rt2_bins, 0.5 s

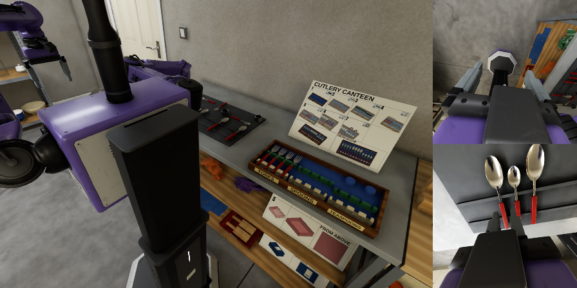R 409 -516 926, -1 0 -100, -100 -1 1, 25. L 523 39 1182, 0 0 -100, 0 -100 0, 94. Base. Camera -465 210 1486, 52 -60 -60, -74 -67 3

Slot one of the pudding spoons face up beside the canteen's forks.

0 130 128 122 128 128 128 188 128 128 128 128 128 128 0 128 128 128
